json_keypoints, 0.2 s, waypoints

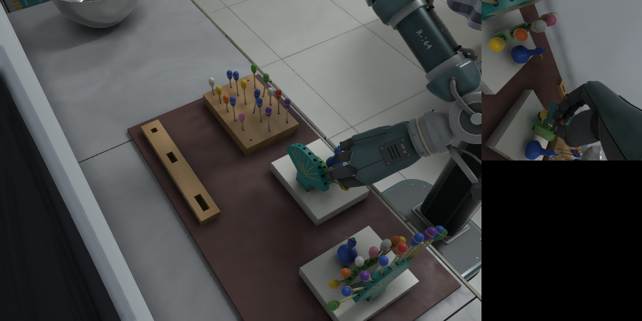R 523 15 987, 5 -60 -80, 100 2 5, 2, tips 16 38 124, 24 54 125, 5 56 125, -10 43 56, -22 42 51. Base. Camera 905 301 1585, -32 -52 -79, -85 53 0
{"arm": {"points": [516.7, 86.7, 1082.5, 512.3, 14.8, 986.0, 534.2, 15.4, 987.1], "thumb": [15.6, 38.3, 123.7], "index": [23.8, 53.9, 124.6], "middle": [5.3, 56.5, 124.7], "ring": [-9.9, 42.9, 55.7], "little": [-21.9, 41.9, 50.6]}, "base": [0.0, 0.0, 0.000]}

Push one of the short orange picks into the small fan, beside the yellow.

{"arm": {"points": [516.7, 84.7, 1079.2, 513.0, 12.7, 982.7, 533.0, 13.2, 983.7], "thumb": [15.2, 51.4, 119.0], "index": [22.3, 48.0, 122.3], "middle": [5.3, 48.3, 120.8], "ring": [-10.2, 42.3, 55.9], "little": [-21.2, 41.0, 51.0]}, "base": [0.0, -0.1, 0.000]}
